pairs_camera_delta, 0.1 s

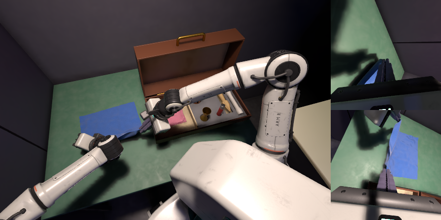R -99 86 736, -49 45 75, -34 -89 31, 2. L -355 148 697, -72 12 68, -64 -50 -58, 2. Base. Camera 1584, -1 -53 -85

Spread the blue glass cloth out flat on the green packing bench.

R: position x=+10 y=+46 z=+4 rotation rx=-0.9 ry=+2.2 rz=+2.8 grip=-2 | L: position x=+10 y=+46 z=+6 rotation rx=-7.8 ry=+2.8 rz=+3.0 grip=-2 | base forward=+0 left=+0 turn_left=+0.0
